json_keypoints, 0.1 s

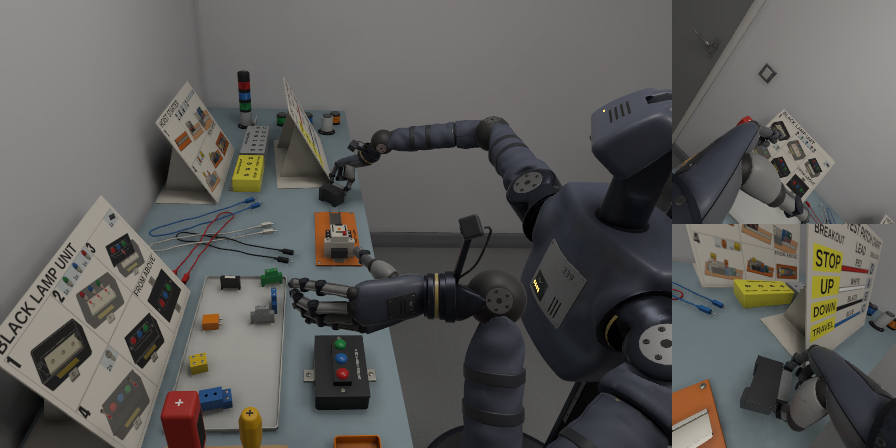R 465 -700 39, 24 20 -95, 61 -79 -1, 21, tips 9 24 123, 18 76 126, 7 45 63, -10 43 56, -22 42 51. L 533 112 348, 63 -76 -17, -76 -64 4, 96, tips 15 12 123, 21 -106 124, 4 -106 125, -13 -107 122, -28 -104 102. Base. Camera 566 624 753, -6 -84 -54, -100 4 5
{"right": {"points": [436.8, -724.6, 152.6, 452.6, -684.1, 38.9, 477.9, -716.7, 38.3], "thumb": [9.1, 24.2, 123.0], "index": [18.3, 76.4, 125.8], "middle": [6.6, 44.6, 62.7], "ring": [-10.3, 43.0, 55.6], "little": [-21.9, 42.2, 51.1]}, "left": {"points": [457.1, 202.6, 368.7, 488.4, 74.3, 350.9, 577.0, 149.1, 346.0], "thumb": [15.1, 12.0, 123.1], "index": [21.1, -105.7, 124.2], "middle": [3.9, -106.2, 125.3], "ring": [-12.6, -106.9, 121.5], "little": [-28.1, -104.4, 102.2]}, "base": [0.0, 0.0, 0.000]}

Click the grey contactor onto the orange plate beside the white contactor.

{"right": {"points": [436.1, -724.8, 147.8, 457.1, -689.9, 34.2, 473.0, -710.7, 33.8], "thumb": [18.1, 59.8, 108.4], "index": [20.3, 36.4, 110.8], "middle": [6.6, 44.6, 62.6], "ring": [-10.4, 43.3, 55.2], "little": [-21.4, 42.2, 51.2]}, "left": {"points": [456.9, 202.9, 368.7, 488.2, 74.6, 350.9, 576.8, 149.3, 346.1]}}
